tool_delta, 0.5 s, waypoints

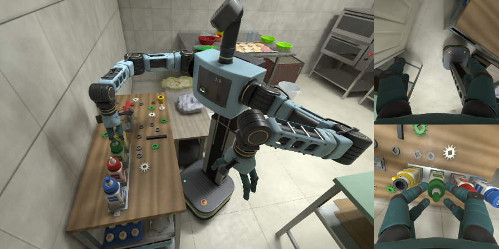R -287 559 538, 2 100 0, 37 -1 -93, 28, tips 19 -22 131, 19 22 131, -19 22 131, -19 -22 132. L 170 488 299, 0 100 0, -65 0 76, 112, tips 19 66 131, 19 -66 131, -19 -66 131, -19 66 131. Base. Camera 1628, 3 66 75, 100 -5 0

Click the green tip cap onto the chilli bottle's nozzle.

R500498520500500500501t500500500i500500500m500501501r500500500 L500500500500500500500 B500500500
